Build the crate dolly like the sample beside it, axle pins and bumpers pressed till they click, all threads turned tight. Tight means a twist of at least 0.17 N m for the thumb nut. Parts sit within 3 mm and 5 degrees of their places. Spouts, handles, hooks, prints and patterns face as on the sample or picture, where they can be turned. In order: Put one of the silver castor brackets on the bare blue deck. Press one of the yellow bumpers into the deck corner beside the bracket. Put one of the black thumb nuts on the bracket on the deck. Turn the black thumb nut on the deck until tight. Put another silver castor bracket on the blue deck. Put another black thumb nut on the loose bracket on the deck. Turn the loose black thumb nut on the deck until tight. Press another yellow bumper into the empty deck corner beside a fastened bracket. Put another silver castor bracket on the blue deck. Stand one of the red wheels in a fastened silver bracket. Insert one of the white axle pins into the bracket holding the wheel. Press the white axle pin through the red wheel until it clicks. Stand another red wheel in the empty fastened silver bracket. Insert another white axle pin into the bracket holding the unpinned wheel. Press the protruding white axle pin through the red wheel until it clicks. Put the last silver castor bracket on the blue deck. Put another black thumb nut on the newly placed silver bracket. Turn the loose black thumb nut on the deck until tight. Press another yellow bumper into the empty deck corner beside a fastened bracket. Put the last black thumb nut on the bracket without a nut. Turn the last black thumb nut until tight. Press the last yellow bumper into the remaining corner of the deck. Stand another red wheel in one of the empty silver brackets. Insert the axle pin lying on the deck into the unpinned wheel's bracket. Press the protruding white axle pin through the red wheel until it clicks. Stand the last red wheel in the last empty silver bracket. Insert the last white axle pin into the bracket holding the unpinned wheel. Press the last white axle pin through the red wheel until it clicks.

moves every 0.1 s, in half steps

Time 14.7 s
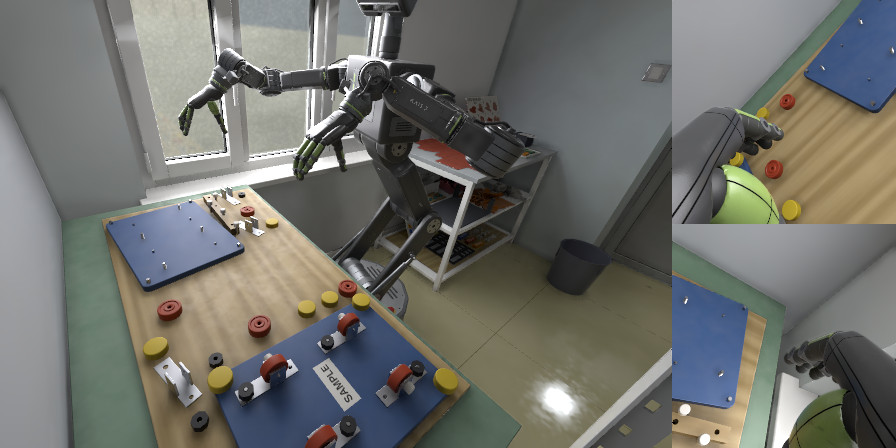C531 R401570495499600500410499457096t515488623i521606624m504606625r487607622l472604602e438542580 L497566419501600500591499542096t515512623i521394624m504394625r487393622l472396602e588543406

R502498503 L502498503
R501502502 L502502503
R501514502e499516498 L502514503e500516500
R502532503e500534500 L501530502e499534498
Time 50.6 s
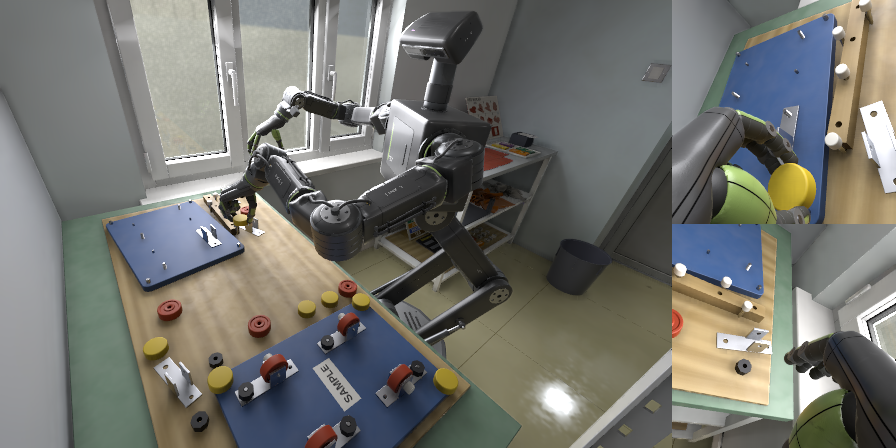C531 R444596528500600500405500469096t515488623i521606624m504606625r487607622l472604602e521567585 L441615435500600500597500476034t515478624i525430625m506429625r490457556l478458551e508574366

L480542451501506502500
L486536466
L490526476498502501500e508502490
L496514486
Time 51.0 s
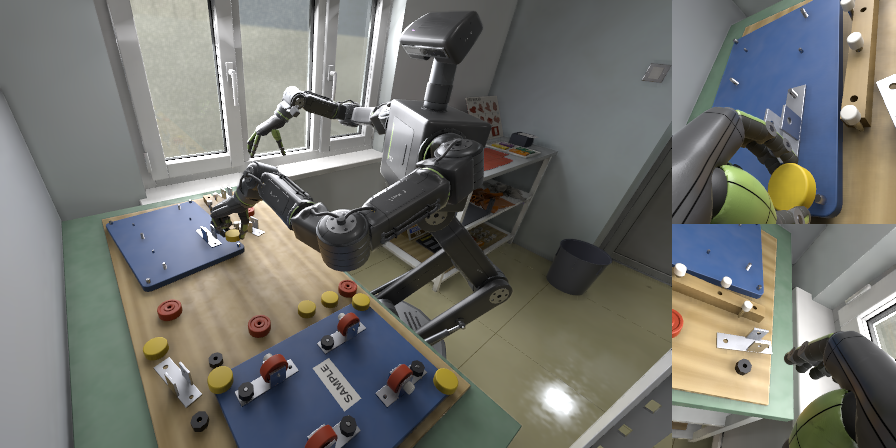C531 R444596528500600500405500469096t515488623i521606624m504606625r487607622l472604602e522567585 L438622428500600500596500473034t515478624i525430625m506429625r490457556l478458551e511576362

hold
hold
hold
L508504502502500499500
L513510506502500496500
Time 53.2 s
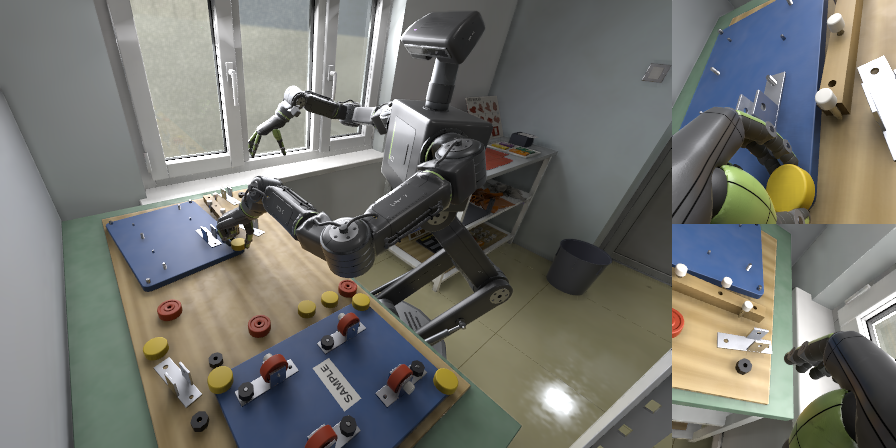C531 R444596528500600500405500469096t515488623i521606624m504606625r487607622l472604602e521567585 L440631430501600502596500473033t515479624i524432624m506431624r490457556l478458551e513581363

L505542497
hold
L505534497
L505526497
L505514497
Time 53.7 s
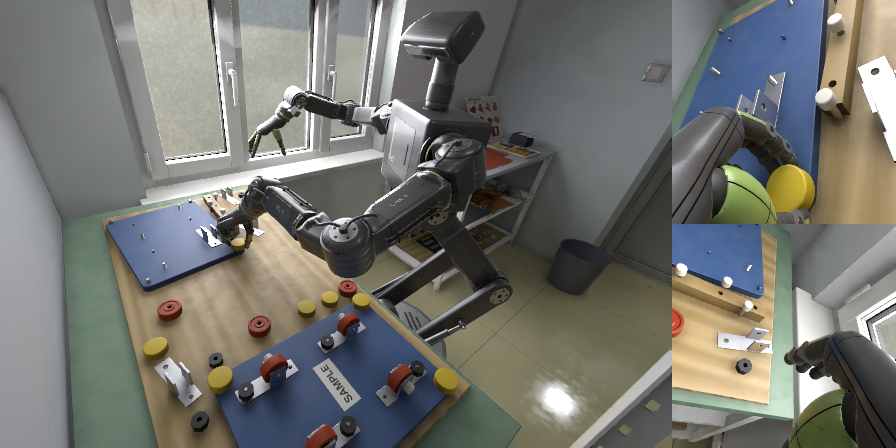C531 R444596528500600500405500469096t515488623i521606624m504606625r487607622l472604602e521567585 L440631430501600502596500473033t515480624i524432624m506431624r490457556l478458551e512581363

L505502497
L505494497
L505488497
hold
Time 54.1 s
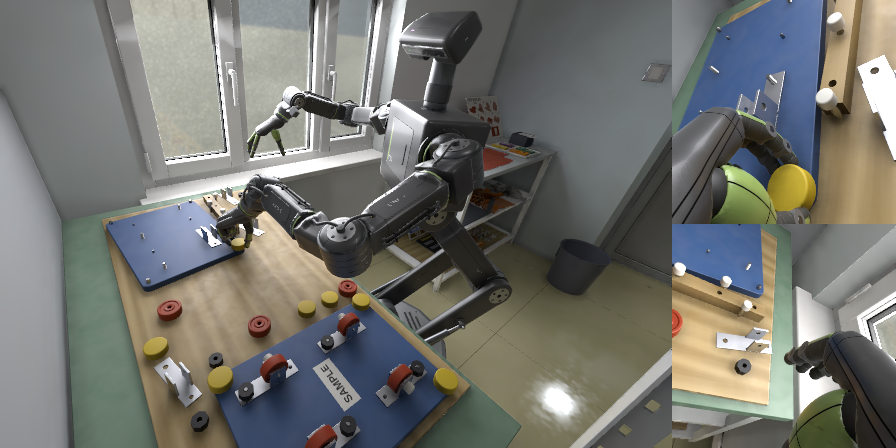C531 R443596528500600500405500469096t515488623i521606624m504606625r487607622l472604602e521567585 L441631430503600501596498473033t515479624i524431625m506430625r490457556l478458551e512581363

hold
Lt503466489i497516495m499516494
L503492498t501488498i499506499m500506499
L503496498t500501500i500499500m500499500
Lt500503500i500497500m501497500
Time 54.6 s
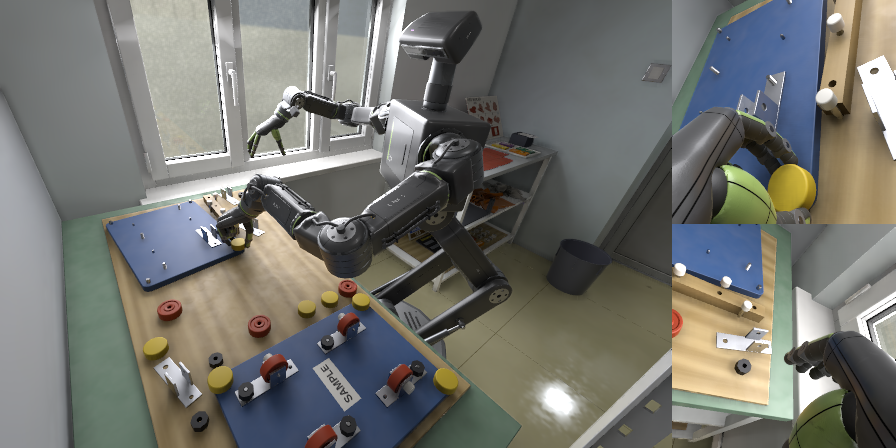C531 R443596528500600500405500469096t515488623i521606624m504606625r487607622l472604602e522567585 L441631430502600501596498473035t515480625i524430625m506429625r490457556l478458551e513581363

L503498498t500505500i500496500m500496500
L502496499t500510500i500489500m500490500r500502504l500501504
L502488499t500507500i499489500m500489500l500501503
L502478496t500503500i499495500m500495500r500502507l501502505
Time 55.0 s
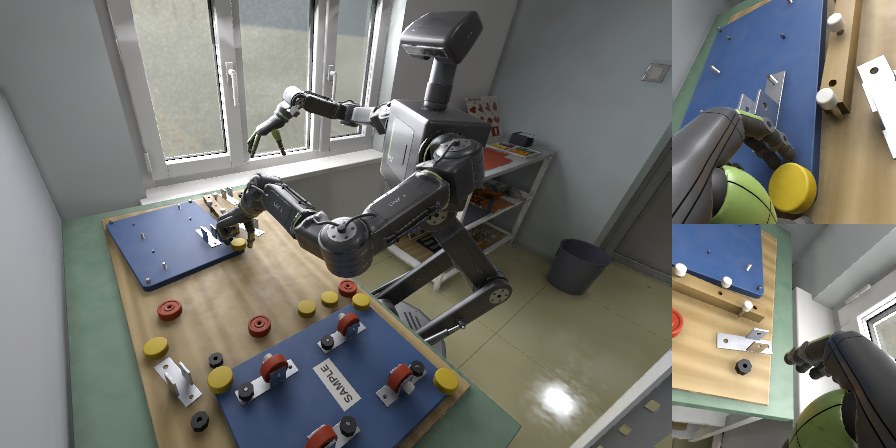C531 R444596528500600500405500469096t515488623i521606624m504606625r487607622l472604602e522567585 L441630430503600501596498473055t515488625i524419625m506418625r490458559l478459553e512580363

L504470488t500499500m500501500r500501504l500500503
L508466474500496500500t500493500i500505500m500505500r500501506l501501505e506478480
L512466455500492500500t500494500i500505500m500505500e514478470
L516472438500490500500t500495500i500505500m500505500e527482460
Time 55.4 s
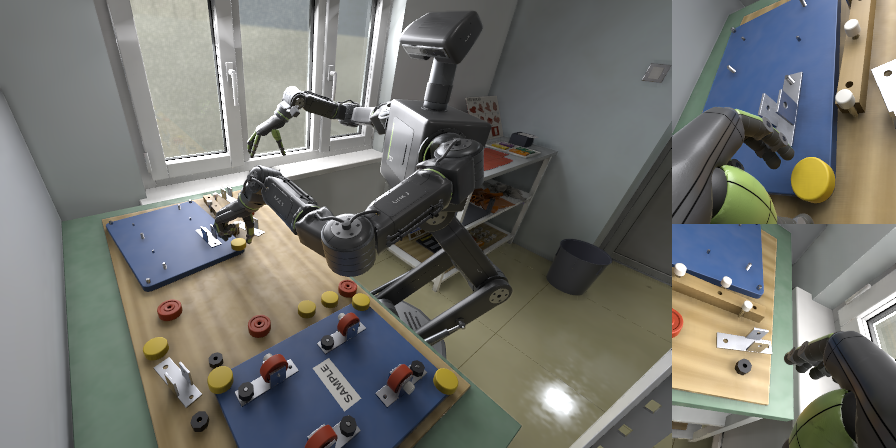C531 R444596528500600500405500469096t515488623i521606624m504606625r487607622l472604602e522567585 L442623425503600501597498476047t515484625i524422625m506421625r490460566l479461559e514576358

L519482420500486500500t500496500i500505500m500505500l500500501e540486450
L522490406500482500500t500495499i500503499m500502499
L526496400500482500500t501483497i499508499m500508498r500500497l500500498
L526498397500482500500t500496500i500502500m500503500r500500499l501500500
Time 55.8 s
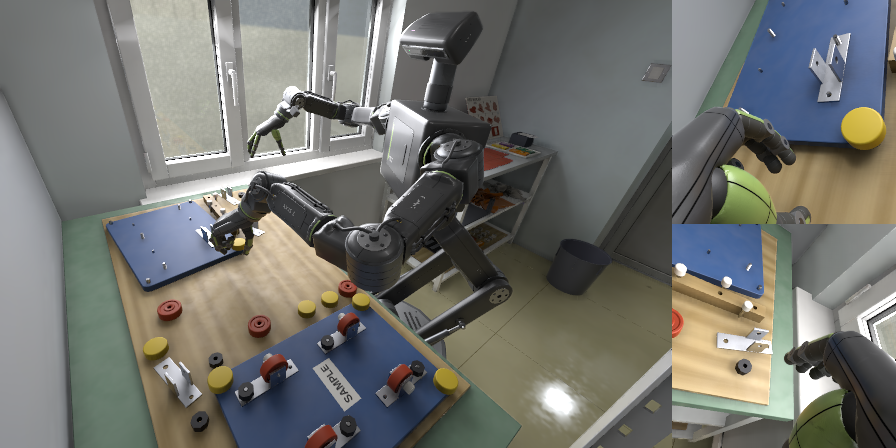C531 R444596528500600500405500469096t515488623i521606624m504606625r487607622l472604602e521568585 L447621406502600501599498488034t516476624i523428625m506427624r490460566l479461559e525574347

L525500395500482500500t501489498i500507500m500507499r500500498l500500498
L526498397500482500500t499509501i501497501m500497501r500500501l500500501
L526498397498482501500t499508501e560478461
L526500397498480501500
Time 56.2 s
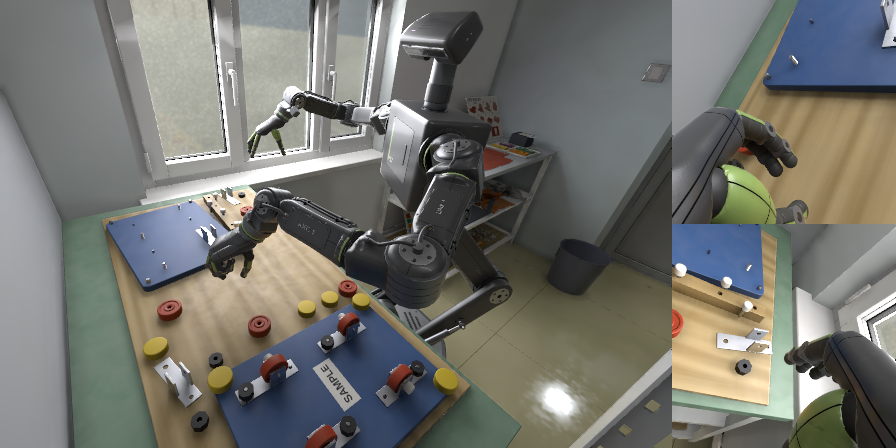C531 R444596528500600500405500469096t515488623i521606624m504606625r487607622l472604602e521568585 L452621383502600501600498501033t515476624i524428626m506428625r490460565l479461559e538571337

L526498397500480500500r500500501
L526498397499482498500
L524498398500482500500
L526500397500482500500
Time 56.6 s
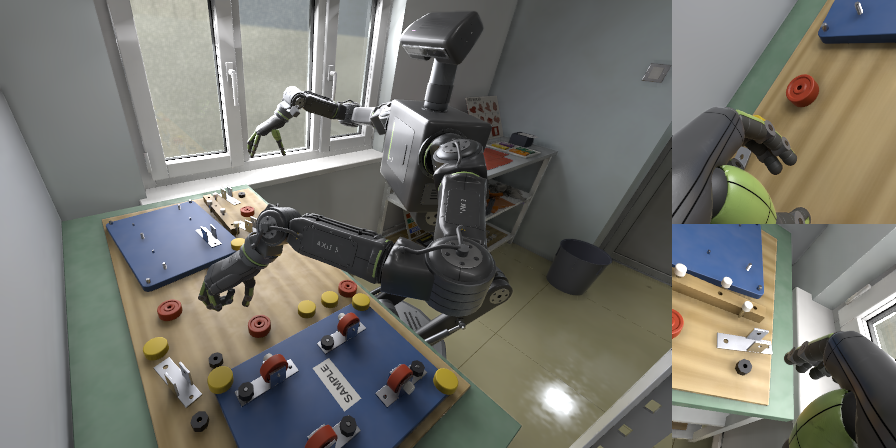C531 R444596528500600500405500469096t515488623i521606624m504606625r487607622l472604602e521568585 L457621363502600501599498514038t515479624i524427626m506427625r490460566l479461559e551567332

L526498397500482500500
L524498398498480501500
L526498400498480501500
L524498398500482500500
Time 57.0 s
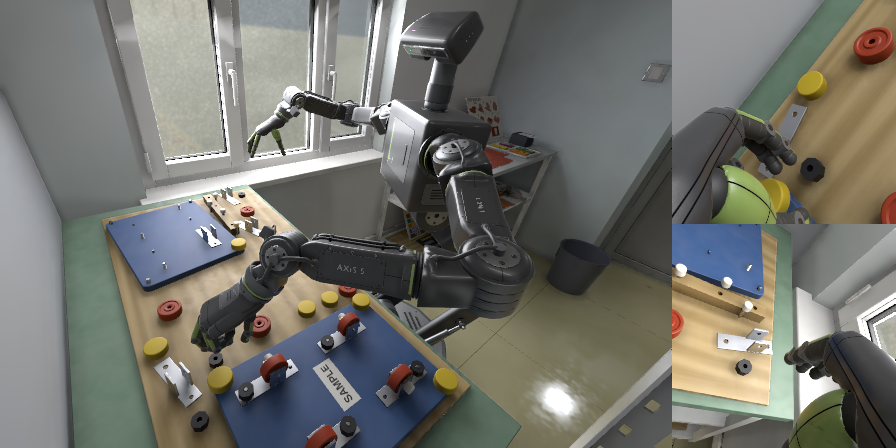C531 R444596528500600500405500469096t515488623i521606624m504606625r487607622l472604602e521568585 L462621341501600501596498528038t515479624i524427626m506427625r490460566l479461559e560564329

L526498397500482500500
L527498399497482499500
L526498400498482501500
L526498400498480501500
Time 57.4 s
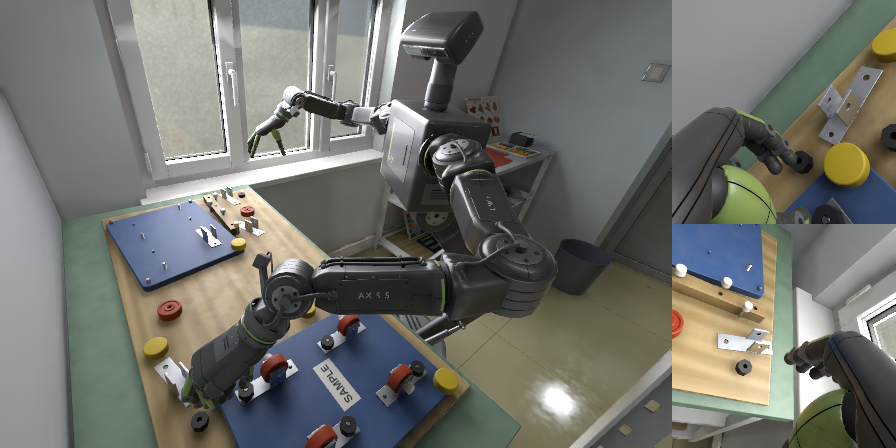C531 R444596528500600500405500469096t515488623i521606624m504606625r487607622l472604602e521568585 L468621316501600501590498543038t515479624i524427626m506427625r490460566l479461559e565562328

L526498400500480500500e506488499
L527498399500482500500e497494499
L524496398498482501500e493498500
L526500400497480499500e485506502
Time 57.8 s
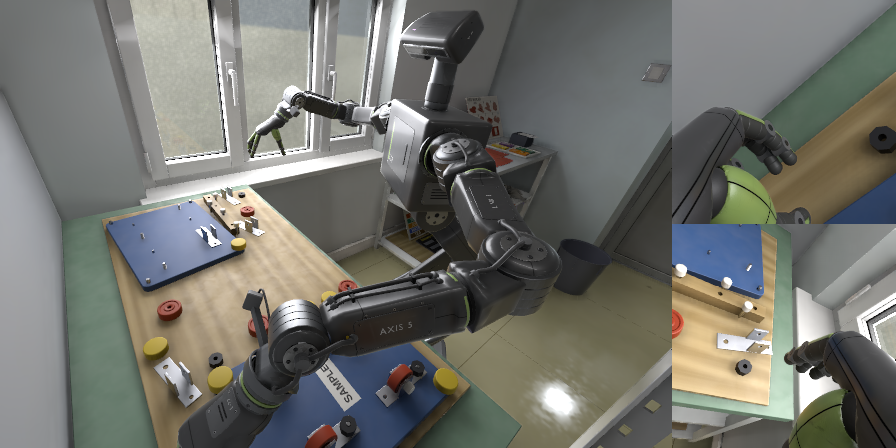C531 R444596528500600500405500469096t515488623i521606624m504606625r487607622l472604602e521567585 L473622293501600501583498555038t515479624i524427626m506427625r490460566l479461559e565561328

L526498400498480501500
L526504404498482501500
L522506414498484501500
L516506427497486499500
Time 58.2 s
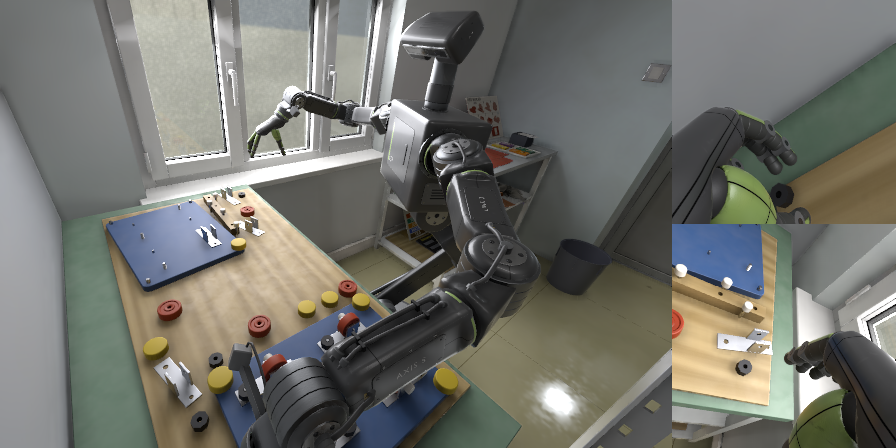C531 R444596527500600500405500469096t515488623i521606624m504606625r487607622l472604602e521567585 L478623272501600501575499566038t515479624i524427626m506427625r490460566l479461559e559564329

L513506445497490499500
L510506463498492501500
L506502480
hold
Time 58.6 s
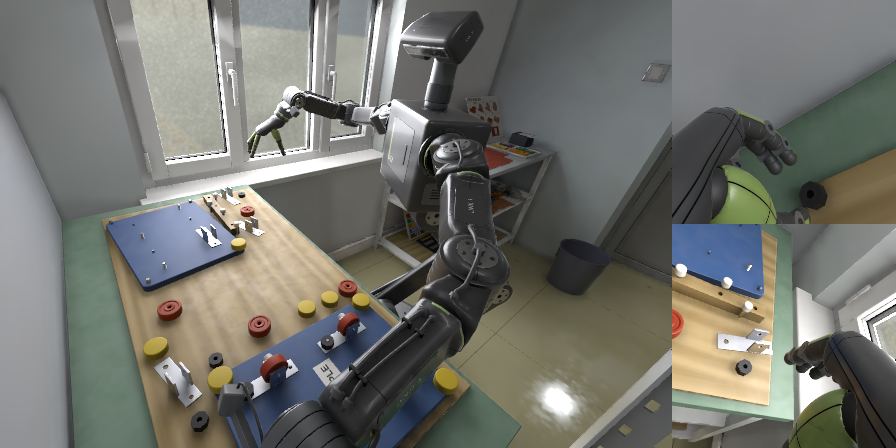C531 R444596527500600500405500469096t515488623i521606624m504606625r487607622l472604602e521567585 L480624263500600501571499570038t515479624i524427626m506427625r490460566l479461559e552566331

hold
hold
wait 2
L502496503
L501496506
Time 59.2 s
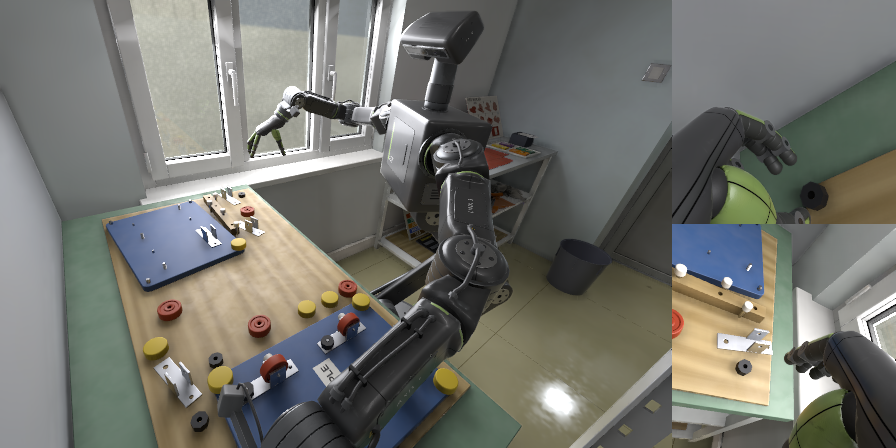C531 R444596527500600500405500469096t515488623i521606624m504606625r487607622l472604602e521567585 L480624263500600500571500570038t515479624i524427626m506427625r490460566l479461559e552566331

hold
hold
hold
L501504502
L500514500
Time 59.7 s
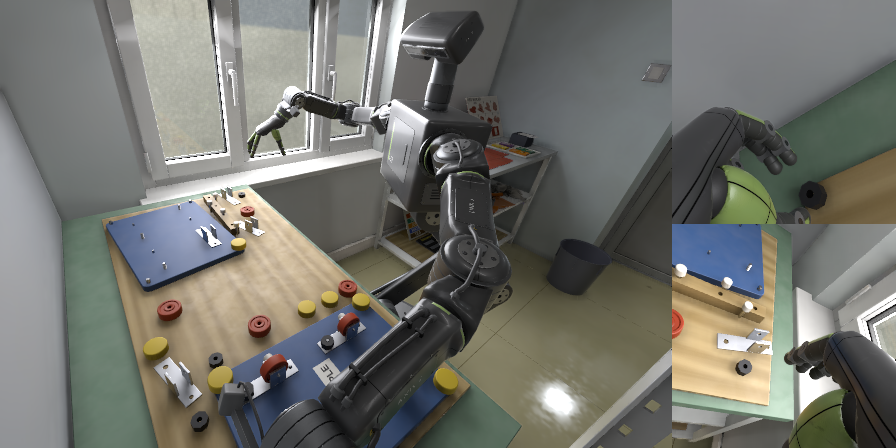C531 R444596527500600500405500469096t515488623i521606624m504606625r487607622l472604602e521567585 L480625264500600500571500570038t515479624i524427626m506427625r490460566l479461559e552566331

L500522500
L500528500
L501530502499502498500
L501526502
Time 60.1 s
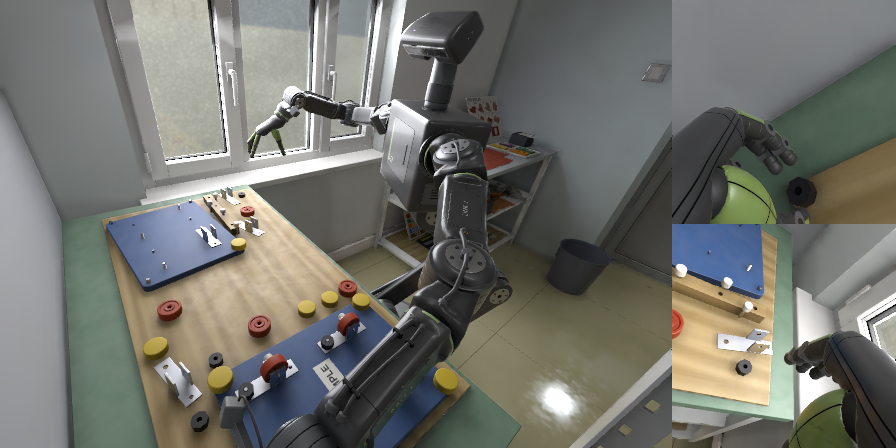C531 R444596527500600500405500469096t515488623i521606624m504606625r487607622l472604602e521567585 L480631263501600500572499570038t515479624i524427626m506427625r490460566l479461559e549569333

L501518502500500500500
L501512502
L503506501
hold
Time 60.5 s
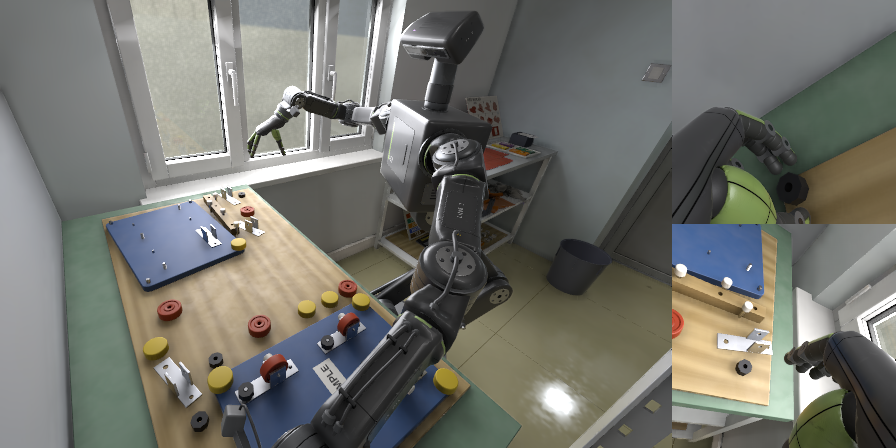C531 R444596527500600500405500469096t515488623i521606624m504606625r487607622l472604602e521567585 L480635263501600500572499570038t515479624i524427626m506427625r490460566l479461559e547571334

hold
Lt500494500i500506500m500505500
hold
Li500506500m500505500
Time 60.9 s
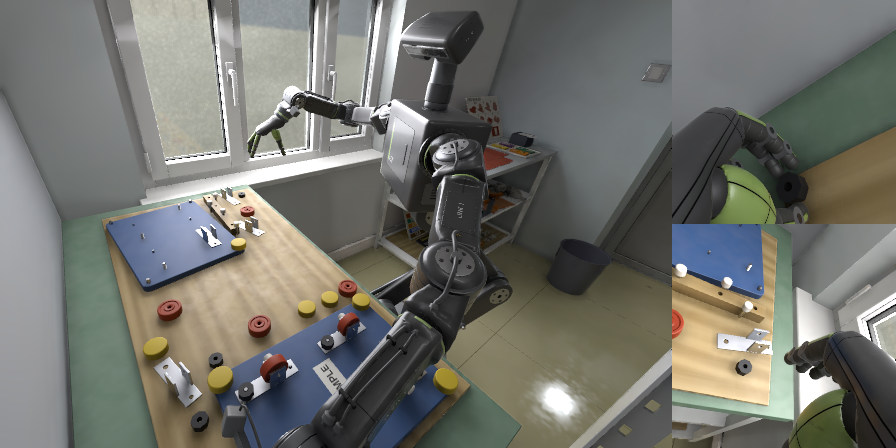C531 R444596528500600500405500469096t515488623i521606624m504606625r487607622l472604602e521567585 L480635263501600500572499570028t515474624i524432626m506431625r490460566l479461559e547571334

Lt500495500i500506500m500505500
Lt500496500i500506500m500505500
Lt500496500i500507500m500505500
Lt500501500i500502499m500505500
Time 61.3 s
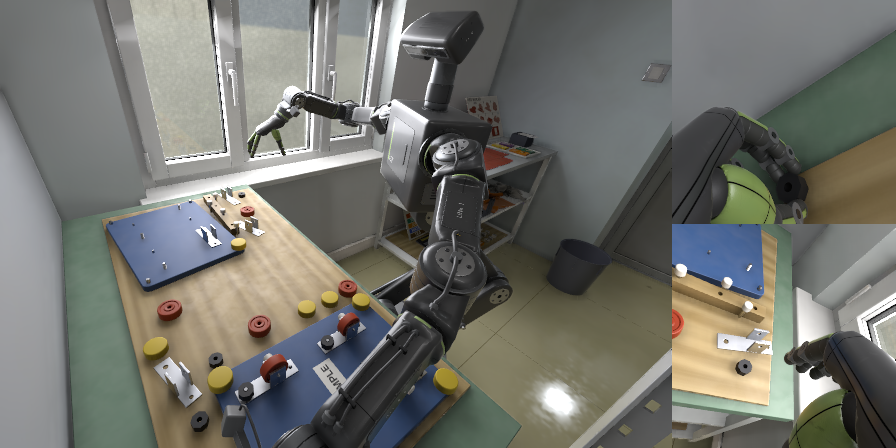C531 R444596528500600500405500469096t515488623i521606624m504606625r487607622l472604602e521567585 L480635263501600500572499570021t515473625i524438626m506436626r490460566l479461559e547571334

Lt501495498i499504498m500501499
Lt502486496i498506498m500503498r500500498l500500498
Lt502479494i498508498m500505497r500500497l501500497
Lt502482495i498509497m500507497r500500497
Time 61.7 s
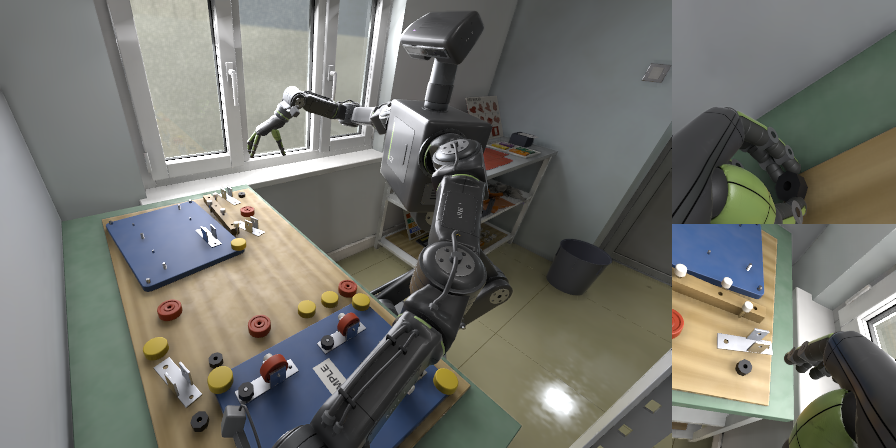C531 R444596527500600500405500469096t515488623i521606624m504606625r487607622l472604602e521567585 L480635263501600500572499570019t515470624i524437626m506436625r490460564l479461557e547571334

Lt501483495i498511497m500508497r500500497l501499497
Lr500500497
Lr500500497l500500498
Lr500500497l500500498
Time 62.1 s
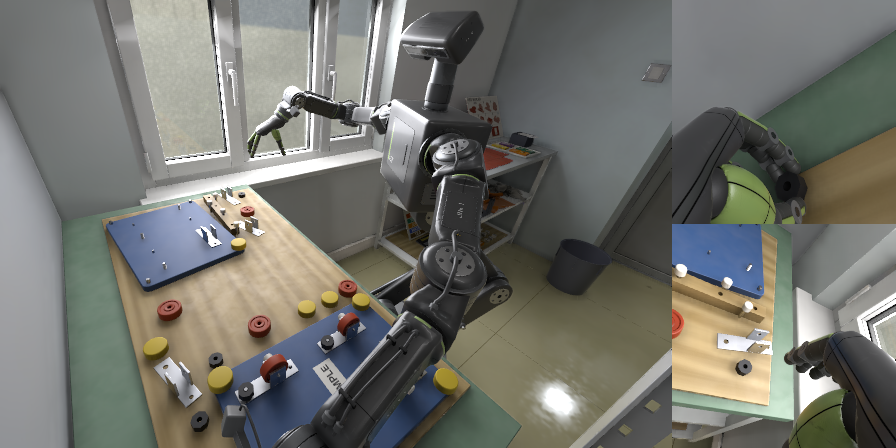C531 R444596527500600500405500469096t515488623i521606624m504606625r487607622l472604602e521567585 L480635263501600500572499570018t515470624i524438626m506436625r490460560l479460554e547571334

L501494502
L501490502r500499497l500499498
L501482502
L501474502
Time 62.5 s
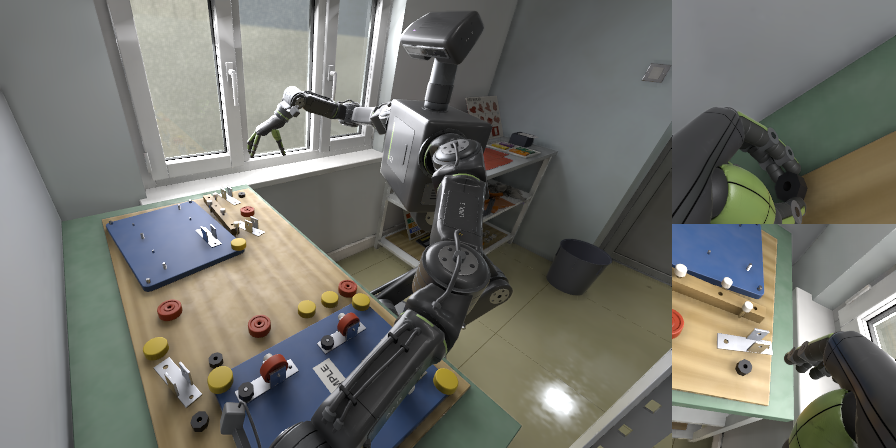C531 R444596527500600500405500469096t515488623i521606624m504606625r487607622l472604602e521567585 L479634263501600500572499570018t515470624i524438626m506436625r491459557l479459552e548570333

L501466502r499499499l500499499
L503464501
L502466503
L501472502r500498499
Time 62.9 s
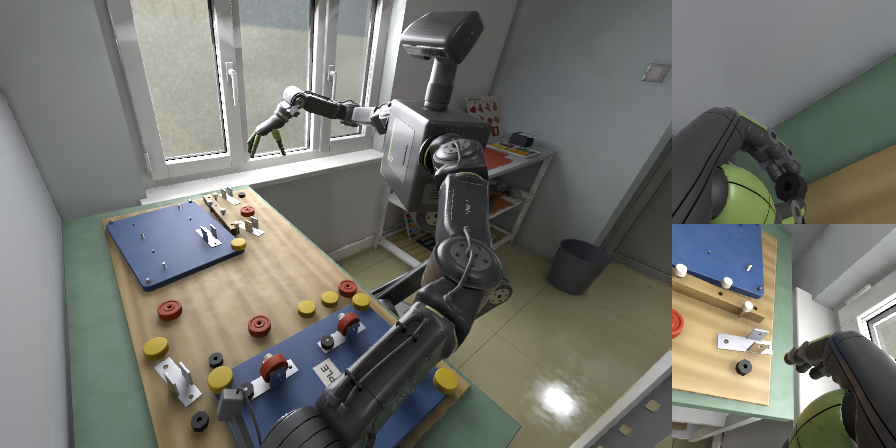C531 R444596527500600500405500469096t515488623i521606624m504606625r487607622l472604602e521567585 L479626263501600500572499570018t515470624i524438626m506436625r490459557l478458551e550567332

L501480502
L501488502
hold
hold
hold
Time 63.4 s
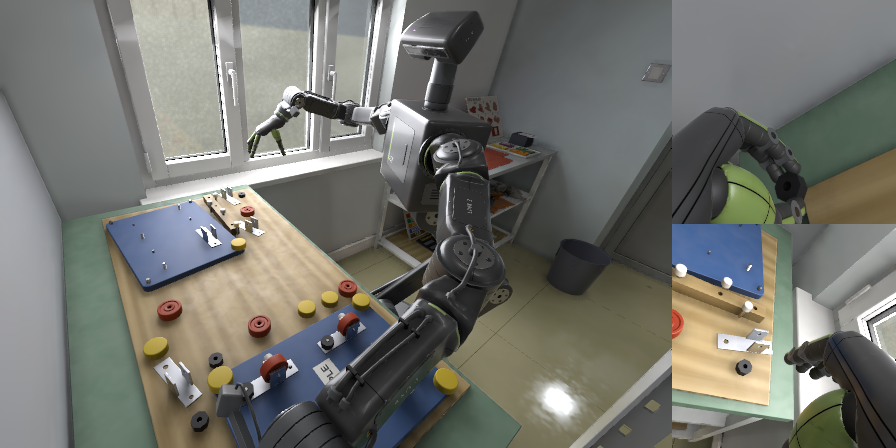C531 R444596527500600500405500469096t515488623i521606624m504606625r487607622l472604602e521567585 L479625263501600500572499570018t515470624i524438626m506436625r490457556l478458551e551566332

B502496500
B509486500
B517473500
B523463499
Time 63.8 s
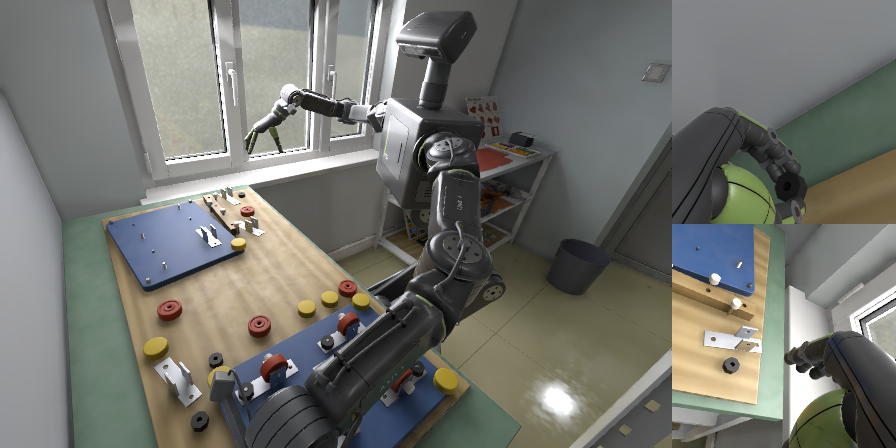C531 R439595534499600501405500469096t515488623i521606624m504606625r487607622l472604602e517567590 L474625270501600501572499570018t514470624i524438626m506436625r490457556l478458551e547566337

B525460499
B522465499
B514477500
hold
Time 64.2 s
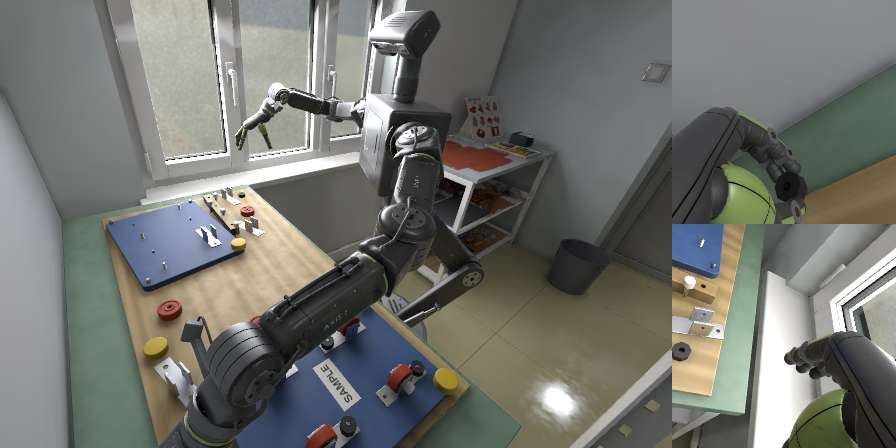C531 R427597548501600499405500469096t515488623i521606624m504606625r487607622l472604602e506567604 L462624284502600500572499570018t514470624i524438626m506436625r490457556l478458551e535566350

hold
hold
hold
hold
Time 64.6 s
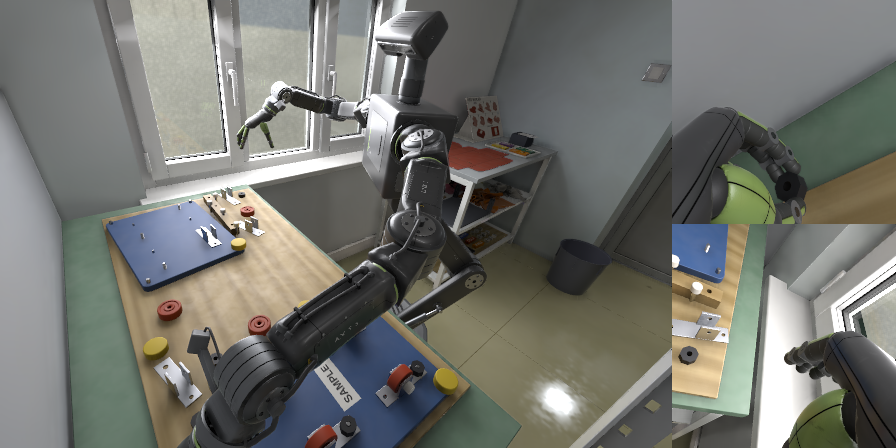C531 R429596545500600501405500469096t515488623i521606624m504606625r487607622l472604602e507567603 L465625281501600500572499570018t514470624i524438626m506436625r490457556l478458551e536566350

hold
hold
hold
hold
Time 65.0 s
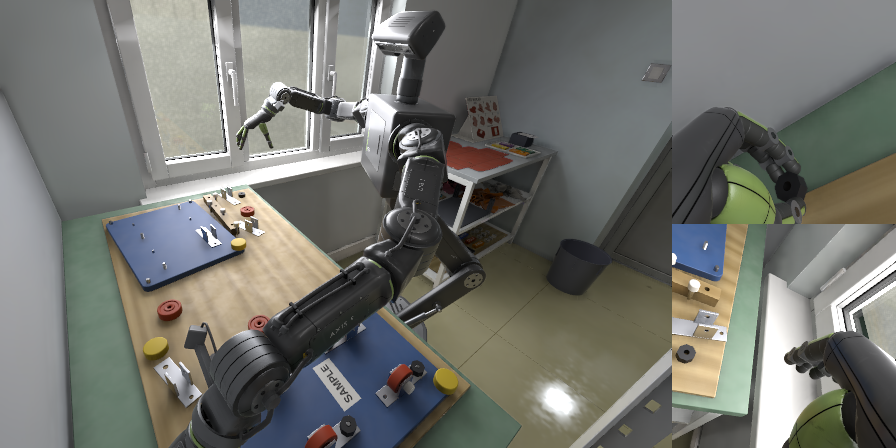C531 R428596546500600500405500469096t515488623i521606624m504606625r487607622l472604602e506567603 L464625282501600500572499570018t514470624i524438626m506436625r490457556l478458551e535566350

hold
L497484514
L492470526
L491456539500498500500
